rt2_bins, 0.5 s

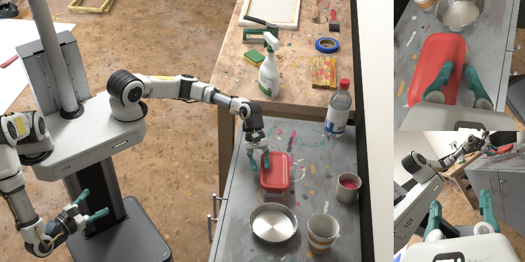R 381 -91 1028, -30 95 -8, 94 28 -22, 72. L 482 456 937, 70 -26 -67, -60 -72 -34, 24. Camera 1254 -227 2070, -63 36 -69, 53 84 -5

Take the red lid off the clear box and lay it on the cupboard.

0 128 128 128 128 128 128 0 128 128 126 128 128 128 255
